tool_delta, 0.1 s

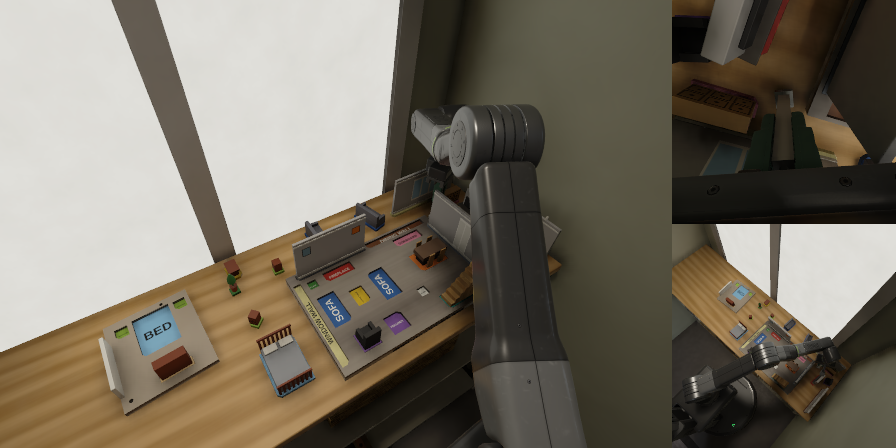R 271 651 768, 0 100 0, -60 0 -80, 13. Base. Camera 731, -1 70 71, 100 2 0

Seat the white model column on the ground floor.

R500500476500500500494 B500500500
